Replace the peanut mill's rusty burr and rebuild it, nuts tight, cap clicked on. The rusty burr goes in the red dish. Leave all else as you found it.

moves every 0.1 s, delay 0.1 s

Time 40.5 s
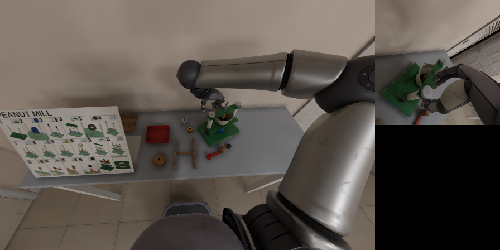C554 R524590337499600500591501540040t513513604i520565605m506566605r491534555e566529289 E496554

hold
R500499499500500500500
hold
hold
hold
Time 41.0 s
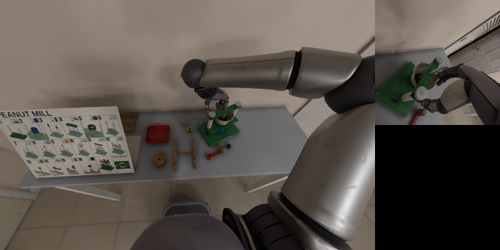C554 R527589336500600500592501538040t513513604i520565605m506566605r491534555e567528287 E496554

R498511500
R497521499
R497527499
R498525499
R498517499
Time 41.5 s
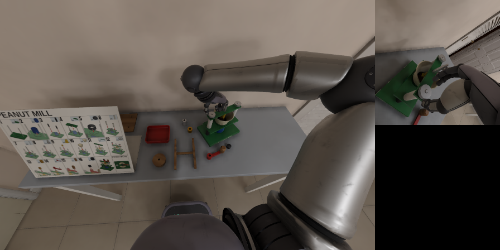C554 R526594336500600500592500539040t513513604i520565605m506566605r491534555e566529288 E496554

hold
R499503499501500499500
hold
hold
R499499500500500500500
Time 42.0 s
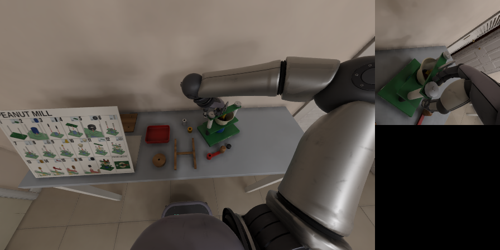C554 R526599336500600500592500539040t513513604i520565605m506566605r491534555e565530290 E496554

hold
hold
Rt500504500i500496500m500495500
Rt500505500i500495500
Ri500495500m500495500
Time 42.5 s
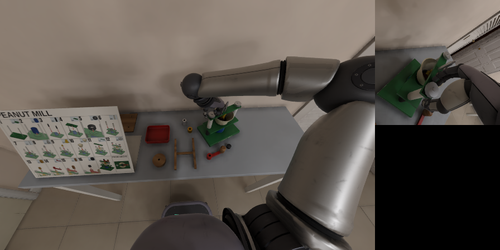C554 R526599336500600500592500539039t513513604i520565605m506565605r491534555e565530290 E496554

Rt500504500i500495500m500495500
Rt500504500i500495500m500495500
Rt500504500i500495500m500494500
Rt500504500i499500500m500494500
Rt500501500i499499500m500499500
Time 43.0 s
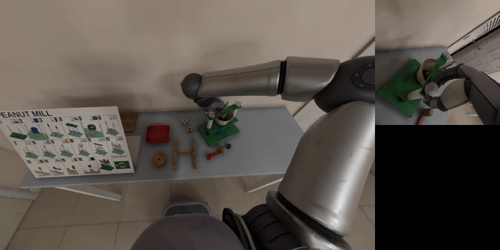C554 R526599336500600500592500538025t513520605i520558606m506557606r491534555e565530290 E496554

Rt500510498i499494499m499495498r500500499
Rt501519494i499489497m499491495r500500497
R499500499500498500500t501518495i499490497m499491496
R499499499500488500500t501518494i499489497m500490496e509502497
R499499499500477500500t501518495r500500498
R499499499500468500500t500517495r500500498
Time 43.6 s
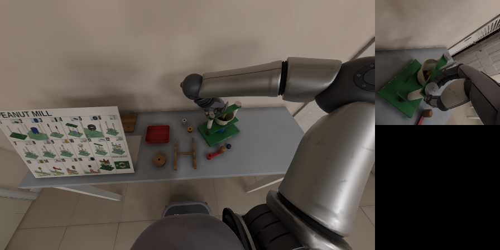C554 R526599336500600500590500544022t514522604i520556605m505556605r491534552e566530289 E496554

R499499499500462500500r500500498e529506485
R499499499500451500500
R499499500500439500500t500519494r500501498
R499499500500429500500e558528468
R499499500501425500500r500501498
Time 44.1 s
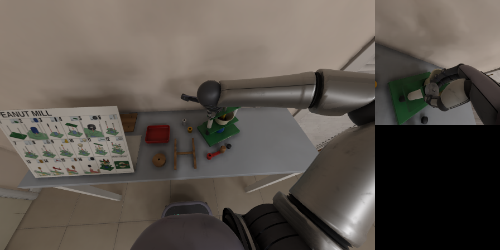C554 R526598336500600499548501588022t513522604i521556605m506556605r491534550e578533283 E496554

R499499500501425500500t501520494i498490497m499489496r500501498
R499499500501427500500t501521493i498489497
R499499500501429500500t502524491i498488496m499487495r500501499e528535482
R499499500502433500500t502525491i498487496r500501499
R499499501502449501500t502524491
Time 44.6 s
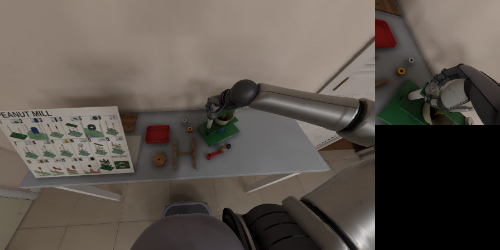C554 R526599336500600498453502588021t513522604i520555605m504556605r491536547e596546272 E496554

R499499501502469501500
hold
hold
hold
hold
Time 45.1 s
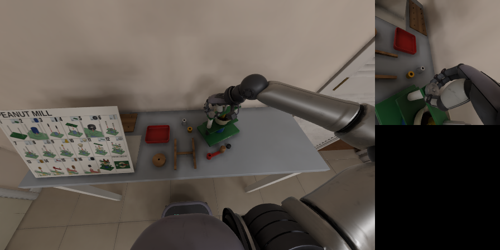C554 R526598336499600500425500566021t514522604i520555605m504555605r491536547e599551272 E496554

Rt500521493i498489497m500490496
Rt500509498i499496499m500496499
Rt500499500i500501500m500501500
Rt500498500i500502500m500502500
Rt500498500i500503500m500503500
Rt500497500i500504500m500504500
Rt499494500i500507500m500507500r500499503
Rr500499504
Rt499497500m501504500r500500505
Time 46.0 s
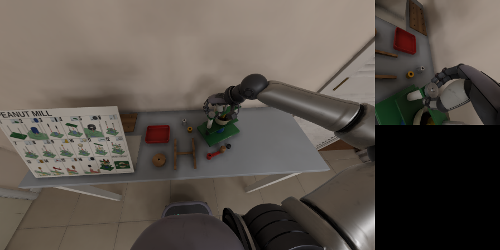C554 R526598336500600500425500566034t513515605i520562606m504562605r491536548e599551272 E496554

Rr500499505
Rr500499504
R496499502r500499503
R493499506500500499500t500501500r500499502
R494499511
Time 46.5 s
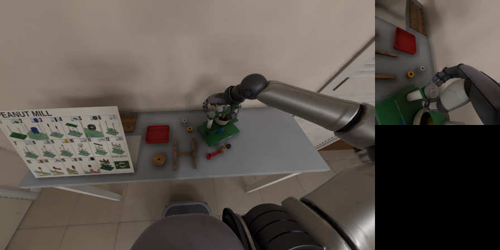C554 R526598337500600500425500566038t513513605i520564605m505564605r491534554e599551272 E496554

R497499515
R497499518
R493499519
R486499516t500505500
R480499511t501507500
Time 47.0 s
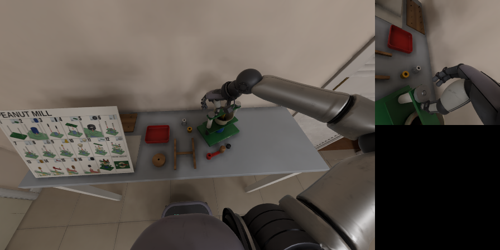C554 R524598343501600500425501566043t511509605i520564605m505564605r491534555e595549276 E496554

R477499501t502508500
R478499491t504508500
R485499482t506506499
R493499477t507503500
R504499478t506498500e513507487
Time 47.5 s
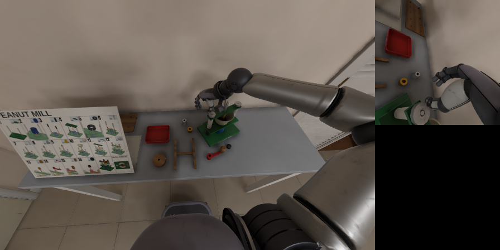C554 R518598342501600500425501566031t511521603i520564605m505564605r491534555e591546279 E496554

R513499482t504496501
R518500491t501493501
R520500499t498491501
R518500508t495489501
R514500515t492490501
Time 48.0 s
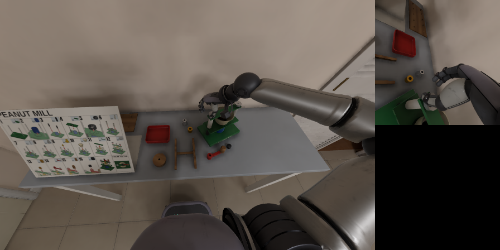C554 R523598337500600500425500566034t521518604i520564605m505564605r491534555e596549275 E496554

R506500520t490494500
R497500522t489500500
R487499517t493504500
R480499510t496505500
R479498500t501505500
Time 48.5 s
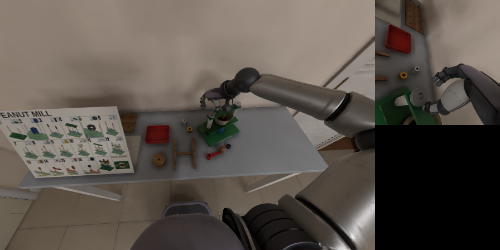C554 R523598344501600500425501566043t508509605i520564605m505564605r491534555e594548277 E496554

R480499491t504505500
R486499483t506504500
R493500478t508502500
R503499477t509498501
R513500481t508494501
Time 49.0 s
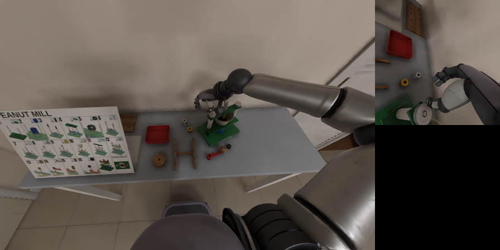C554 R518598340500600500425500566030t510521603i520564605m505564605r491534555e592546278 E496554

R519500489t505491501
R521501498t501489501
R519501507t496489501
R514500515t494491501
R506500519t491495500
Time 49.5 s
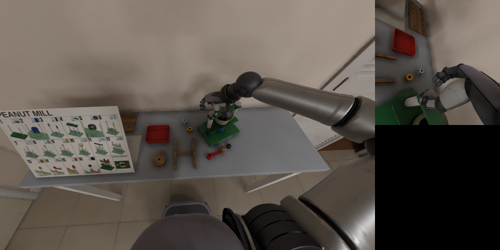C554 R524598338500600500425500566041t521511604i520564605m505564605r491534555e596548274 E496554

R497500521t491500500e492501513
R487500517t494503500e489498515
R481499510t497506500
R479499500t499507500
R480499491t503507500
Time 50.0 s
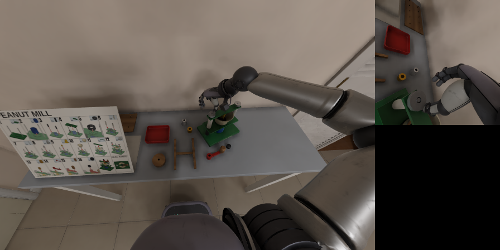C554 R521598344500600500425500566043t508509604i520564605m505564605r491534555e593548278 E496554

R486499483t505506500
R493499477t508504500
R503499477t509500501
R512500480t508495501
R519501489t506492501
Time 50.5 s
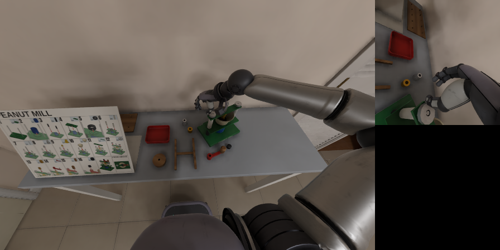C554 R518597339500600500425500566029t513523603i520564605m505564605r491534555e593546278 E496554

R521501498t502489501
R519501507t497488501
R515501515t494489501
R507500520t491493501
R498500521t490499500
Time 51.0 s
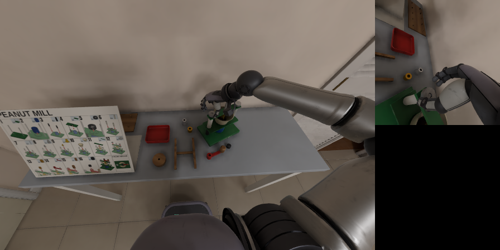C554 R524597340500600500425500566044t520507604i520564605m505564605r491534555e596549275 E496554

R488500517t491504500
R481499510t495506500
R479499500t498507500
R480499491t502507500
R486500483t505506500
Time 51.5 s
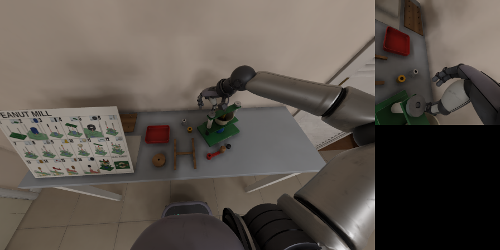C554 R520597344500600500425500566040t505512604i520564605m505564605r491534555e592546279 E496554

R494500478t508503501
R504500477t509499501
R513500481t509495501e516510484
R518500489500500500500t506491501e516513486
R521500497t502488501
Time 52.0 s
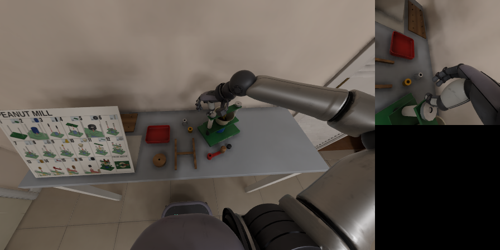C554 R520597338500600500425500566028t516524603i520564605m505564605r491534555e594545276 E496554

R521501499t497486501
R518502497t493488501
R513501496t491492501
Rt494499500
Rt498504500
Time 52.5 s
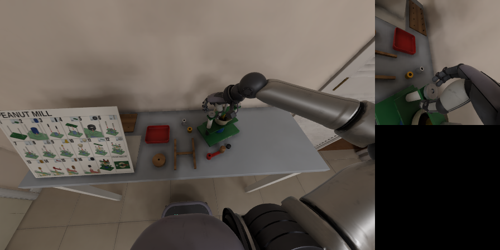C554 R526598337500600500425500566043t514508605i520564605m505564605r491534555e598550272 E496554

hold
Rt500504500
hold
R499500500
R496500502
R493500506
R494499511
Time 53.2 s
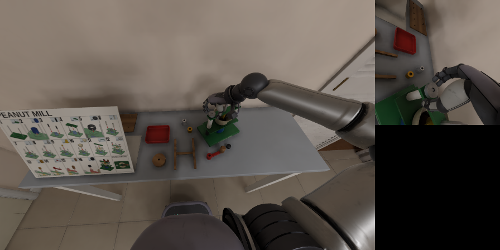C554 R526598337500600500425500566039t513513605i520564605m505564605r491534555e598550272 E496554

R498499515
R497499518t500502500
R494500519
R487500516t500505499
R480499510t501507499
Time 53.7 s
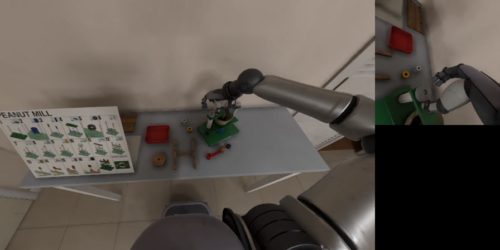C554 R525598341500600500425500566042t512510605i520564605m505564605r491534555e595548276 E496554

R477499501t502508499
R478499491t504507500
R485499482t505505500
R493500477t506502500
R504500478t506498501
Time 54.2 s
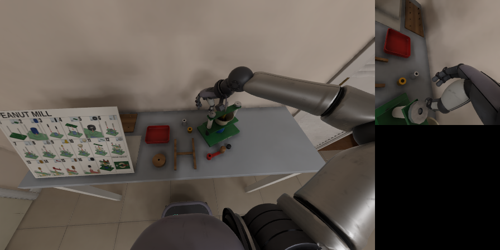C554 R518597343500600500425500566032t510520604i520564605m505564605r491534555e591545279 E496554

R513500483t504495501
R518500490t502492501
R520500498t499489501
R518501507t495488501
R514501515t492489501
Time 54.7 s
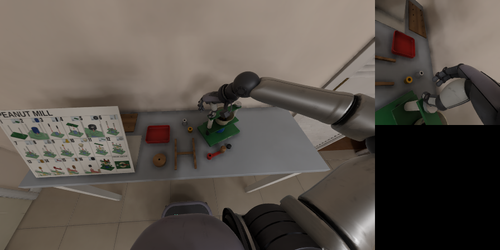C554 R522597337500600500425500566032t521520604i520564605m505564605r491534555e596547274 E496554

R506500520t489494501e496504508
R497500521t489500500
R487500516t494503500
R481499510t497505500
R479499500t502505500
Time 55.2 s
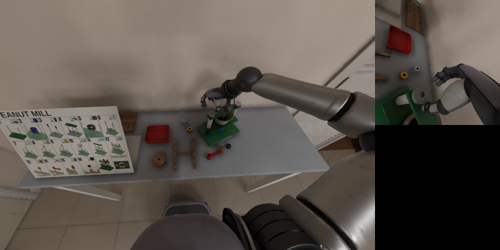C554 R524597343500600500425500566043t509508605i520564605m505564605r491534555e594547276 E496554

R480499491t505506500
R486499483t506504500
R493499477t509503500
R503499477t509498501
R513500481t508494501
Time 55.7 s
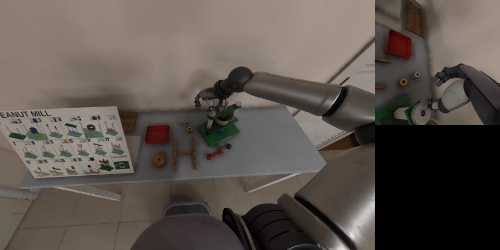C555 R518597341500600500425500566031t508520603i520564605m505564605r491534555e592545278 E496554

R519501490t505491501
R521501498t501490501
R519501507t496489501
R514500514t493491501
R505500519t492496500
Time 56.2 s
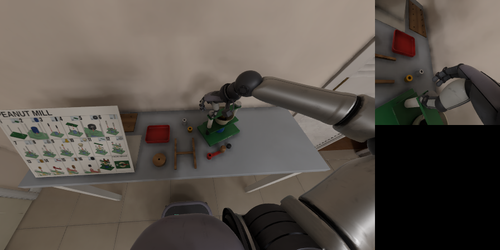C554 R523597338500600500425500566040t520512605i520564605m505564605r491534555e596547274 E496554

R496500520t494501500
R487500516t496503500
R481499510t498505500
R479499500t500505500
R480499491t502505500e495496505
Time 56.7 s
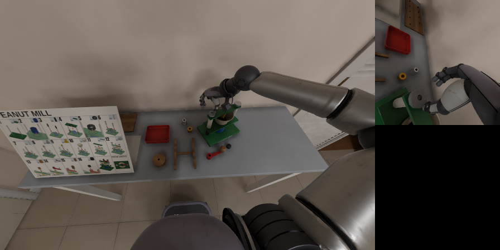C554 R522597344500600500425500566042t509509605i520564605m505564605r491534555e592546278 E496554

R486499482t504503500
R494500477t506500500
R505500478t506497500
R514500482t504495500
R519500491t501493501
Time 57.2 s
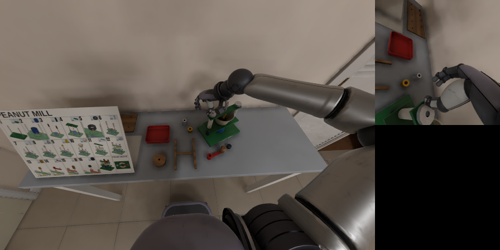C554 R518597339500600500425500566032t514520604i520564605m505564605r491534555e593545277 E496554

R520500499t497493501
R518500500t495494501
R515501498t493498500
R510500496
R505500495t498502500
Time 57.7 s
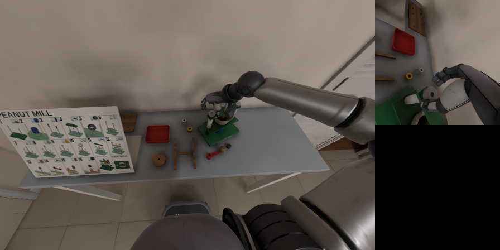C554 R525597337500600500425500566041t514511605i520564605m505564605r491534555e597548273 E496554

Rt500503500
hold
hold
hold
Rt500505500i500494500m500495500
hold
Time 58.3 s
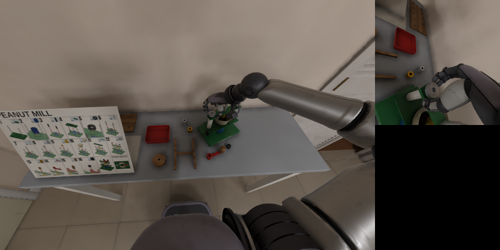C554 R526597336500600500425500566038t512514605i520564605m505564605r491534555e598549271 E496554

Rt500505500i500494500m500495500
Rt500505500i499494500m500495500
Rt500505500i500494500m500495500
Rt500505500i500496500m500495500
Rt500503499m500499499
Rt501509497i499495498m500496498r500500499
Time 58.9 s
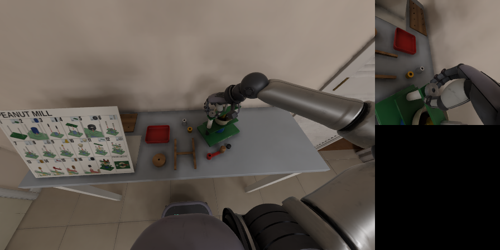C554 R526597336500600500425500566024t512520605i521556606m505556606r491534555e598549271 E496554

Rt501516495i498492497m500494497r500500497
Rt502518495i498490497m500492497
R499499500500493500500
R500499500500475500500r500500498e500511507
R500499500500455500500r500500498
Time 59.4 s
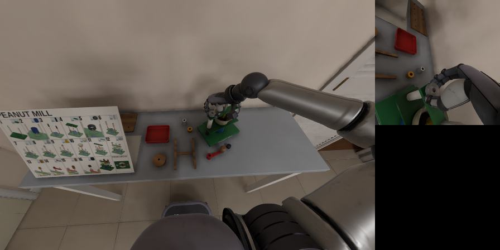C554 R526598336500600500423500564022t513521604i520555605m506556605r491534552e598549271 E496554

R500500500500439500500r500500498
R499499500500434501500
R499496500500448501500t500516496r500501498
R499494500
R499494500
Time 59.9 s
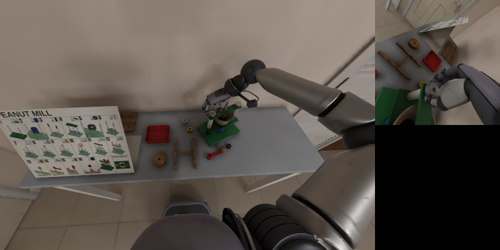C554 R527597336501600500400501497022t513522604i520556606m506556605r491534549e594553280 E496554

Rr500501498
hold
hold
hold
R499492500
R500486498
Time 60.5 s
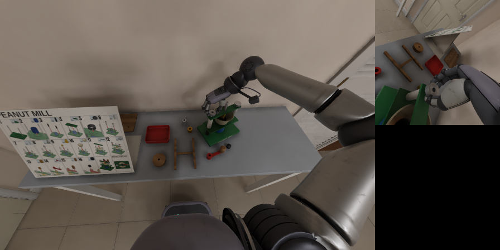C554 R526596336500600500400500490022t513522605i520556606m506556605r491535547e592552282 E496554

R505488487e509503490
R511498472500499500500
R517517460
R519533454500498500500
R519545453
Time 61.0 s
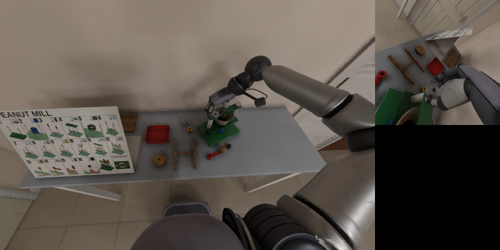C554 R529595330500600500401500490022t512522605i520555606m506556605r491535547e597554277 E496554

R518552453500498500500
R517556455
R516558457500498500500
R515560460
R513560464499498500500
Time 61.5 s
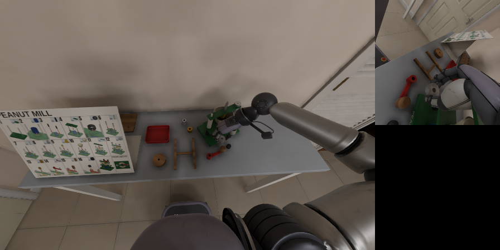C554 R537615313500600501401500488022t512522605i520555606m506556605r491535547e606566262 E496554

R510556471
R507548479
R504536488
R502525494
R500514498
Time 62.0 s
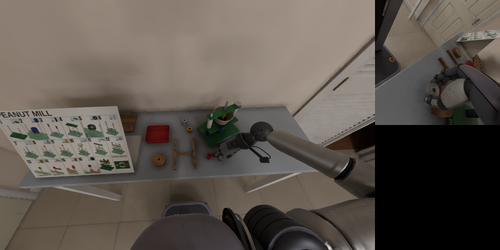C554 R541636302500600500401500486022t512522605i520555606m506556605r491535547e609573253 E496554

hold
hold
Rt503516495r500501500
hold
hold
